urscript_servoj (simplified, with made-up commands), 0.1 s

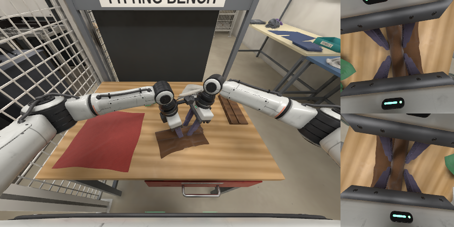R joints 69 33 -77 91 84 -82 -50, 471 -89 887, -7 25 -96, 97 26 0, 48. L joints 74 16 -86 91 74 -75 -1, 459 -42 887, 7 -25 -96, -97 -26 0, 48. Torso joints 403. Base. Head 0 49. Camera 148 0 1369, 66 0 -75, 0 -100 0
right: servoj([1.2056, 0.5706, -1.3439, 1.5856, 1.4698, -1.4250, -0.8648])
right: rq_move(158)
left: servoj([1.2832, 0.2779, -1.4958, 1.5851, 1.2982, -1.3025, -0.0134])
left: rq_move(160)
set_torso([0.403])
set_base([0.000, 0.000, 0.0000])
set_head([-0.0006, 0.8499])

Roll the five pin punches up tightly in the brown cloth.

right: servoj([1.2315, 0.5799, -1.3257, 1.6089, 1.4923, -1.4579, -0.8486])
left: servoj([1.3186, 0.2768, -1.4828, 1.6056, 1.3272, -1.3341, 0.0043])
set_torso([0.402])
set_head([-0.0006, 0.8487])
